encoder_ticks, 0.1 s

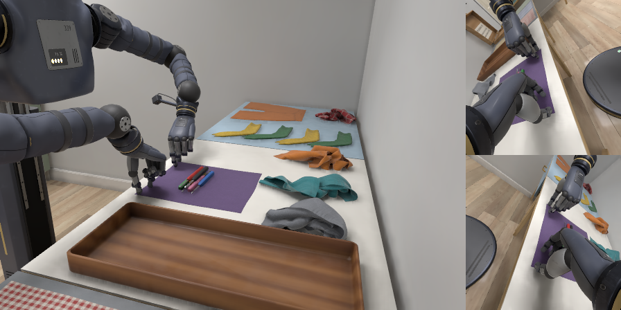R joints 54 43 -88 122 56 -48 -1, 350 -32 16, 0 0 -100, 17 99 0, 15, tips 15 26 124, 15 68 126, 6 43 74, -10 40 66, -22 39 60. L joints 45 66 -77 124 77 -42 -31, 350 165 17, 1 0 -100, -17 98 0, 15, tips 15 -26 124, 15 -68 125, 7 -44 74, -10 -40 66, -21 -39 59. Torso joints 657. Base. Camera 781 -744 401, -25 91 -34, 96 28 4
2662,2541,1052,3437,2689,1501,2040,15,15,26,124,15,68,126,6,43,74,-10,40,66,-22,39,60,2557,2804,1172,3460,2926,1566,1701,15,15,-26,124,15,-68,125,7,-44,74,-10,-40,66,-21,-39,59,657,0,0,2048

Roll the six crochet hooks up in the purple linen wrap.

2660,2541,1051,3434,2687,1503,2039,15,15,25,124,15,67,125,6,43,75,-10,40,67,-21,39,60,2556,2803,1171,3456,2925,1568,1699,15,15,-27,124,15,-67,125,7,-44,74,-10,-40,66,-21,-39,59,657,0,0,2048
